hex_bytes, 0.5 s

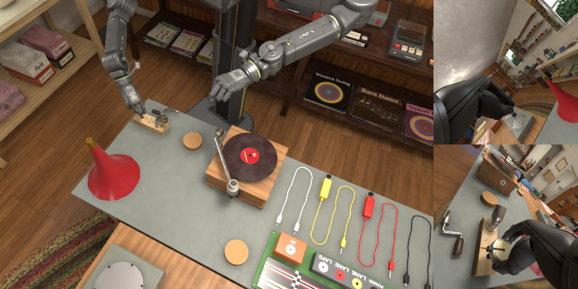R -293 894 713, -1 100 -1, 56 0 -83, 42, tips 13 12 105, 20 66 105, 4 66 105, -8 34 48, -18 35 43. L 6 600 511, -51 79 -34, 66 61 44, 0, tips 12 -34 104, 20 -39 105, 5 -41 105, -8 -34 51, -18 -34 46. Base. Camera 989, 3 85 52, 100 -3 0

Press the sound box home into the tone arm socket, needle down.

87D68A8005D2474734AB580080080080080080080D8057FE7F68147EA800800800800800800800800800FFF800800800800800800800800800800800800800800800800800800
